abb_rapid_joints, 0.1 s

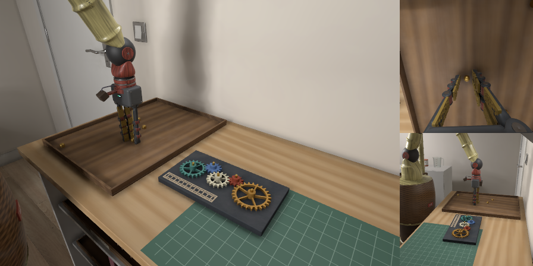R joints -10 21 33 96 0 30 -7, 550 90 867, -1 0 -100, -29 96 0, 32. Torso joints 247. Camera 316 -639 1277, 51 72 -48, 82 -57 0
MoveAbsJ [-9.7,20.5,33.3,96.4,0.1,29.8,-7.0], vmax, fine, tool0;
g_MoveTo 32.0;
Set_torso [247.4];

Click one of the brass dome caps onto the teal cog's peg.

g_MoveTo 1.0;
